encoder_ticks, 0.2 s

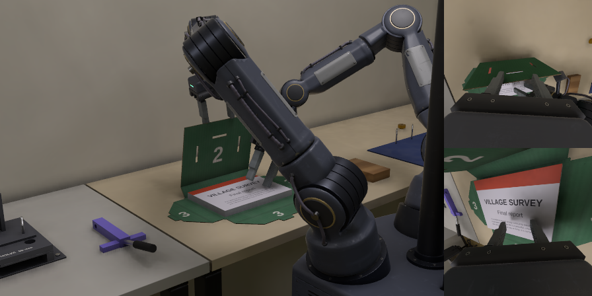R joints -4 39 34 106 -22 36 49, 399 78 46, 0 50 -87, 0 -87 -50, 52. L joints 17 29 48 82 -31 77 25, 503 121 188, 12 -24 -96, -16 -96 22, 60. Torso joints 369. Base. Camera -638 997 551, 76 -59 -29, -62 -79 -2
2003,2497,2440,3257,1796,2461,2602,52,2237,2374,2598,2977,1698,2919,2327,60,369,0,0,2048

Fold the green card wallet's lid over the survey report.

2005,2503,2438,3261,1794,2451,2600,53,2238,2372,2598,2981,1701,2919,2328,60,368,0,0,2048
